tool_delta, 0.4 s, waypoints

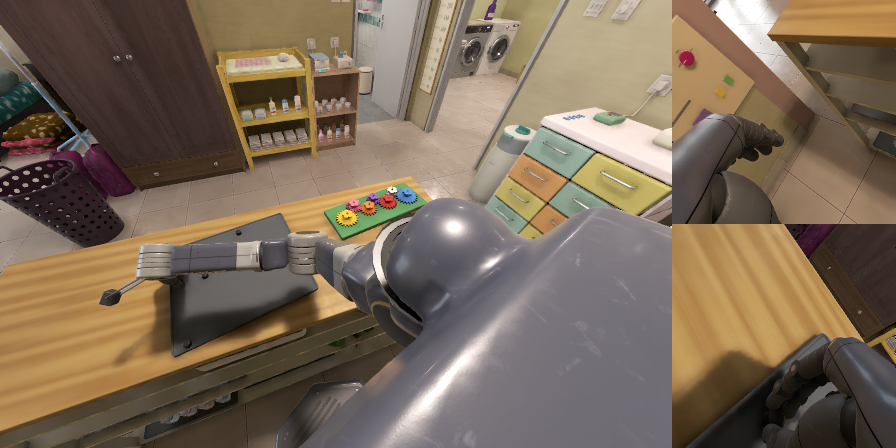R -453 594 308, 0 100 0, -76 0 65, 11, tips 15 33 124, 23 58 126, 6 59 125, -10 40 62, -21 39 56. L -493 547 -198, 0 100 0, 98 0 -18, 96, tips 15 12 123, 21 -106 124, 4 -106 125, -13 -107 122, -28 -104 102. Base. Head -50 48. Camera 1422, 0 74 67, 100 0 0

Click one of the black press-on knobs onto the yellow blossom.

R491496452500500500489t500508498i499496499m500496499r500501497l500501497 L500500500 B500500500
